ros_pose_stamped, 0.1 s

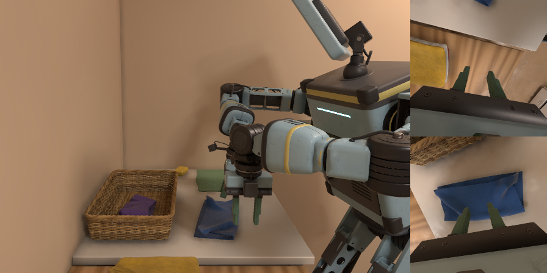R 457 -115 900, 26 -5 -97, -30 -95 -3, 40. L 493 184 950, -1 0 -100, -98 19 1, 40. Base. Camera 790 910 1337, -24 -94 -22, -97 24 3
right_pose: {position: {x: 0.4571, y: -0.1155, z: 0.9005}, orientation: {x: 0.980, y: -0.151, z: 0.131, w: 0.004}}
right_gripper: {position: 0.0399}
left_pose: {position: {x: 0.4929, y: 0.1838, z: 0.9503}, orientation: {x: 0.636, y: -0.772, z: -0.003, w: 0.002}}
left_gripper: {position: 0.0401}
base: {forward: 0.0000, left: 0.0000, turn_left: 0.000}

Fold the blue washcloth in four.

right_pose: {position: {x: 0.4627, y: -0.1146, z: 0.8685}, orientation: {x: 0.978, y: -0.160, z: 0.131, w: 0.005}}
left_pose: {position: {x: 0.4930, y: 0.1837, z: 0.9501}, orientation: {x: 0.635, y: -0.772, z: -0.003, w: 0.002}}
